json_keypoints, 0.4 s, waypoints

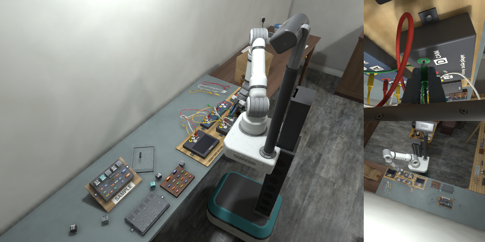R 265 -185 84, 24 61 -75, -93 37 1, 9. Base. Camera -178 1125 1279, 40 -61 -68, -85 -52 -4
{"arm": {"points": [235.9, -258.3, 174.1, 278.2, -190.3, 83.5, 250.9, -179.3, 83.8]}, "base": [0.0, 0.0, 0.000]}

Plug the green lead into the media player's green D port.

{"arm": {"points": [236.2, -257.8, 162.6, 273.8, -188.6, 71.5, 255.2, -181.1, 71.7]}, "base": [0.1, 0.0, 0.000]}
